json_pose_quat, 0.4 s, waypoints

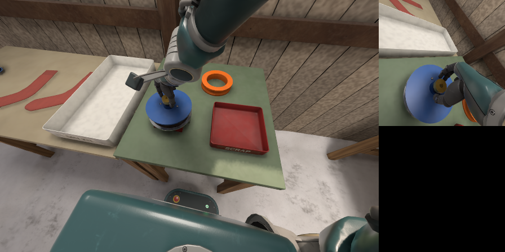R 409 152 963, 0 1 -100, 72 70 1, 45, tips 15 17 124, 24 77 125, 6 77 125, -10 40 66, -22 39 60. Base. Camera 120 13 1288, 51 11 -85, 20 -98 0
{"arm": {"position": [0.409, 0.152, 0.963], "rotation": [0.000, -0.389, -0.921, -0.006], "gripper": 0.045, "thumb": [0.015, 0.017, 0.124], "index": [0.024, 0.077, 0.125], "middle": [0.006, 0.077, 0.125], "ring": [-0.010, 0.040, 0.066], "little": [-0.022, 0.039, 0.060]}, "base": [0.000, 0.000, 0.000]}

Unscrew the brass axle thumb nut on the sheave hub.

{"arm": {"rotation": [-0.003, -0.385, -0.923, -0.005], "gripper": 0.032, "thumb": [0.015, 0.026, 0.124], "index": [0.024, 0.069, 0.125], "middle": [0.006, 0.069, 0.125], "ring": [-0.010, 0.041, 0.066], "little": [-0.021, 0.039, 0.060]}}
